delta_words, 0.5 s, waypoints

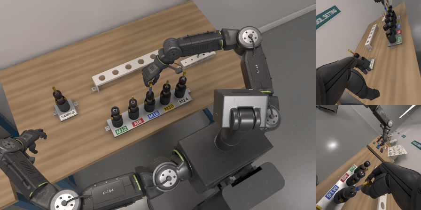R 19 1036 630, 0 100 0, -88 0 -48, 4, tips 13 28 104, 14 51 105, 6 38 54, -8 36 47, -18 35 43. L -426 1083 363, 0 100 0, -28 0 -96, 51, tips 13 -8 105, 20 -71 105, 5 -71 106, -8 -34 56, -18 -33 50. Base. Camera 1284, 4 89 45, 100 -5 0

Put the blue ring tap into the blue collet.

R right 1 down 17 near 1 close 4t501508497i501492498m500500500r500500500l500500500 L right 0 open 1t500500500i500500500m500500500r500500500l500500499 B500500500
